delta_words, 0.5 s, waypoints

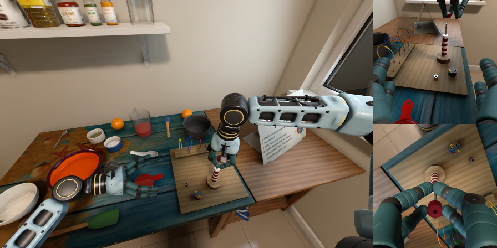R 119 421 293, -1 100 0, -96 -1 29, 0, tips 19 -9 131, 19 4 131, -19 17 132, -19 -17 131. L -128 452 258, 90 26 35, 36 0 -93, 112, tips 19 66 131, 19 -66 131, -19 -66 131, -19 66 131. Base. Camera 1389, 0 65 76, 100 0 0

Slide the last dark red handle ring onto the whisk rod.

R down 28 away 1 open 1t500502499i500496498m500494498r500506498 L right 0i500500500m500500500r500500500 B500500500
